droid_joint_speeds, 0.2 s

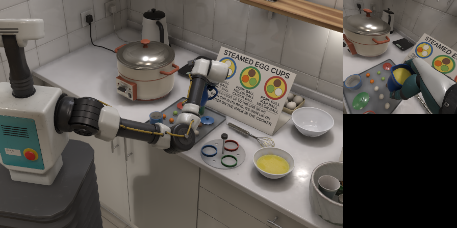R joints 33 52 85 68 -81 7, 535 -462 183, 2 35 -94, 100 -2 2, 64, tips 16 5 126, 22 82 126, 4 85 126, -12 80 122, -27 88 110. Torso joints 407. Base. Camera -1050 -641 1236, 79 15 -59, 19 -98 0

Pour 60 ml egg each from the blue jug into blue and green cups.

[0.02, -0.02, -0.04, -0.01, -0.01, -0.03, 0.49, 0.000, 0.000, 0.000, 0.000, 0.000, 0.000, 0.000, 0.000, 0.000, 0.000, 0.000, 0.000, 0.000, 0.000, 0.000, 0.000, -0.015, 0.078, 0.10]
